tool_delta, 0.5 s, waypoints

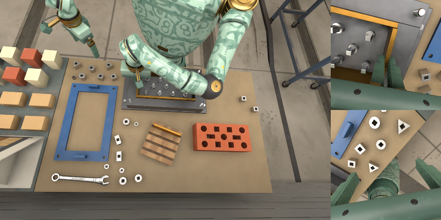R -273 553 454, 0 100 0, -76 0 65, 110. L -57 616 335, 0 100 0, -100 0 2, 7. Base. Camera 691, 10 94 32, 99 -10 0

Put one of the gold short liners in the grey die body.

R500500500 L500500505500500500493 B500500500
